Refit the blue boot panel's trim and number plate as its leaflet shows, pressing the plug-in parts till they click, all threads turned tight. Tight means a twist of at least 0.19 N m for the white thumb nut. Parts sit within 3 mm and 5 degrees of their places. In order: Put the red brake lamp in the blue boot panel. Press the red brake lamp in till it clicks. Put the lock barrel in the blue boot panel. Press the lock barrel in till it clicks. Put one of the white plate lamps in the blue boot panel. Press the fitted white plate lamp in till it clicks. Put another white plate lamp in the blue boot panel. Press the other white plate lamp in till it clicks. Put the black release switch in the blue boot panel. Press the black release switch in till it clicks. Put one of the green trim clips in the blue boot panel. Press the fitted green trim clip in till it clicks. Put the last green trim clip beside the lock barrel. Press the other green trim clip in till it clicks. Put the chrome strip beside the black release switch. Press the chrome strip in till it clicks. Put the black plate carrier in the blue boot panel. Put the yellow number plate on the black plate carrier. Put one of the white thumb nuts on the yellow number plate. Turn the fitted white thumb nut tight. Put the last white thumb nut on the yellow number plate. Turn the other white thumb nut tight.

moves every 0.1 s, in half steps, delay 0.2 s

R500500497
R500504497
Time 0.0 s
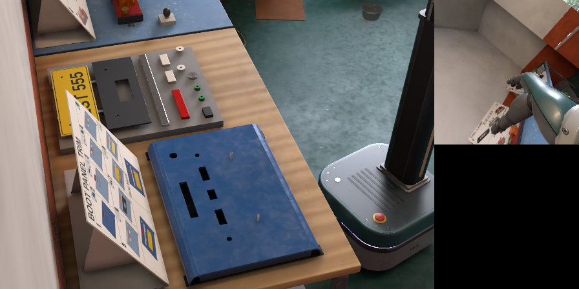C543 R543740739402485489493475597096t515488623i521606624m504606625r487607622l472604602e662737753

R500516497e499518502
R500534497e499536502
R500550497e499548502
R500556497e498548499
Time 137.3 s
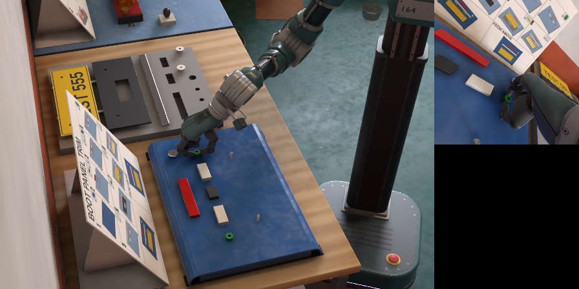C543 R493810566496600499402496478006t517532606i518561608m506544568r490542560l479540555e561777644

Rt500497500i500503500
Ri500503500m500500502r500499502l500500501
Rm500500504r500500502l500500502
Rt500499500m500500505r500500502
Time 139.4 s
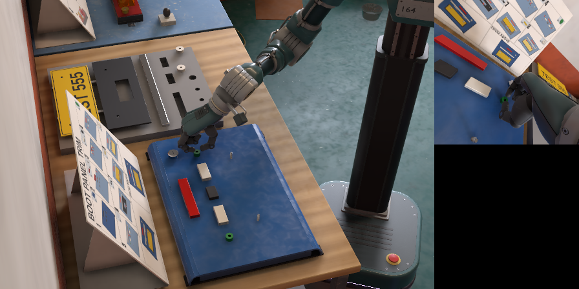C543 R494807566496600499402496478003t517533606i518558609m506543574r490540566l478539560e559776644

Rt500504500
Rt500504500i500498500
Rt500504500
Rt500504500
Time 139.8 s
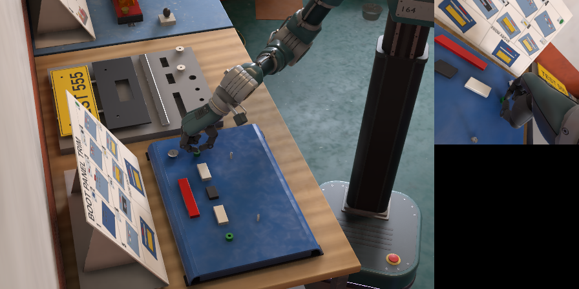C543 R494807566496600499402496478000t518536607i519552608m506543574r490540566l478539560e559776644

Rt500505500
Rt500501499i500498499
R502500501t501502498i501497498m500500498r500500498l501501498
R502506501m500500497r500500497
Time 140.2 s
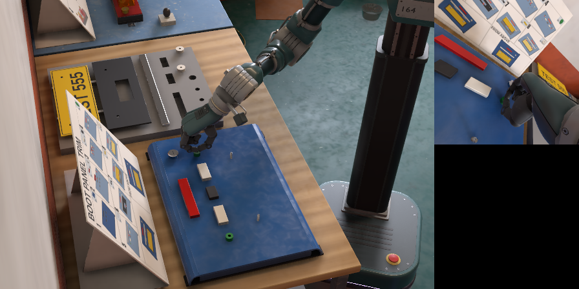C543 R494807566496600499402496478000t517540607i519552608m506543574r490540566l478539560e559776644

R503512502m500500497l501500497
R503514502t500502499m500500497r500500497l500500498
R503516502l500500498
R503520502t500504498i500496498m500500498r499501498
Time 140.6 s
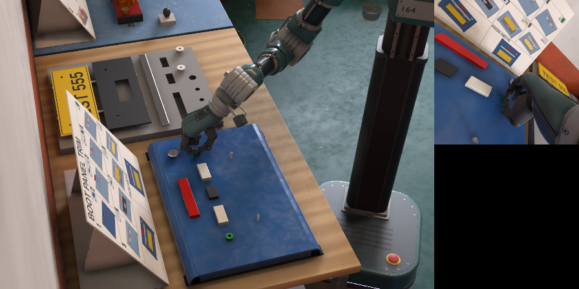C543 R493808566496600499402496478000t518540606i520551607m507544570r490540563l479539556e560777644

R503526502t501506497i501494497m500500497r500501498l500501498
Rm500500497r500500497l500501498
Rm500500497r500501497l500501498
Rm500500497l500501498
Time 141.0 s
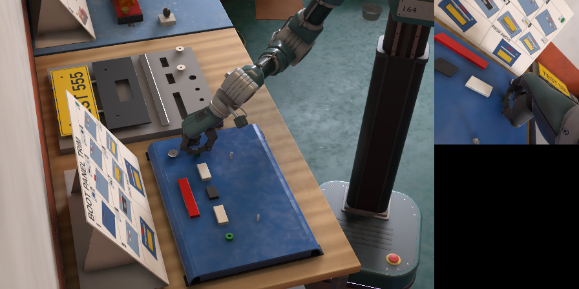C543 R493809566495600498403495478000t518540605i520550606m507544567r490541560l479540555e560777644

Rm500501498r500501498l500501498
Rm500501498l500501498
R503512502t500504499i499496499m500501500l500500499
R503492502t500497502i499504501m500499504r500499502l500499501
